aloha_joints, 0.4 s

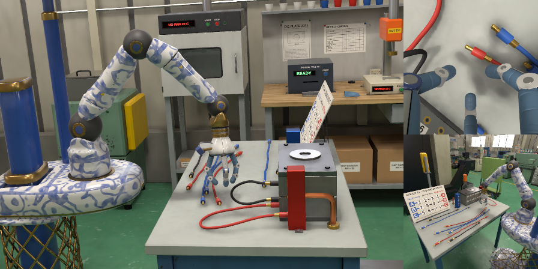R joints 10 33 12 107 -25 42 -80, 518 -50 916, 3 -17 -98, -14 97 -18, 47, tips 0 -32 146, 27 16 146, -28 16 147. Torso joints 558. Base. Camera 542 -1727 1525, -5 97 -26, 100 4 -6
[0.182, 0.571, 0.212, 1.865, -0.443, 0.730, -1.389, 0.33, 0.000, -0.032, 0.146, 0.027, 0.016, 0.146, -0.028, 0.016, 0.147, 0.558, 0.000, 0.000, 0.000]

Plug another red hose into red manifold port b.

[0.168, 0.611, 0.205, 1.874, -0.472, 0.692, -1.389, 0.33, 0.000, -0.031, 0.146, 0.027, 0.016, 0.146, -0.027, 0.015, 0.147, 0.558, 0.000, 0.000, 0.000]
